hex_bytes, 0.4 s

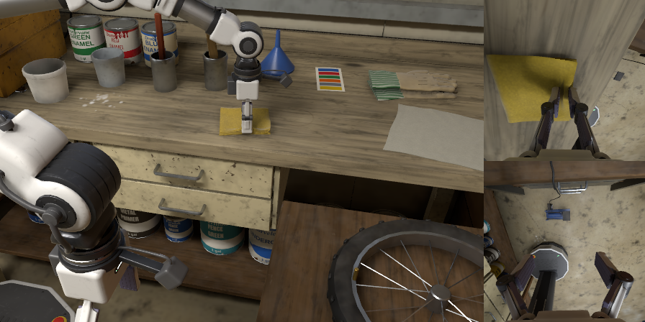R -162 500 340, 0 100 0, -22 0 -98, 96. L 13 600 969, 0 100 -4, 2 -4 -100, 15. Camera 619, 0 59 81, 100 0 0

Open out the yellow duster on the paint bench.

8008008008008008000008007D9803802817803ED2
